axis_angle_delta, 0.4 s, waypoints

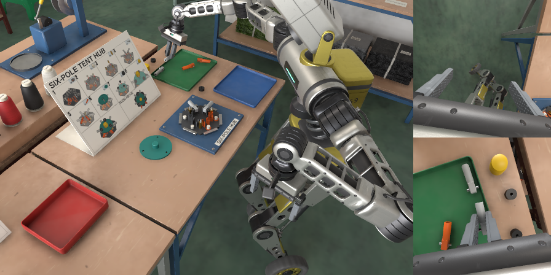R 435 -607 54, 27 12 -96, 69 -72 10, 15. L 271 377 240, 0 0 -100, 60 -80 0, 110. Base. Camera 558 859 997, -15 -68 -71, -98 18 4

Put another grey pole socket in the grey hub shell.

right position: -0.4 5.4 4.9; rotation: 0.00 0.00 1.00 0.5; gripper: 0.0
left position: 0.0 0.0 0.0
base: 0.0 0.0 0.0
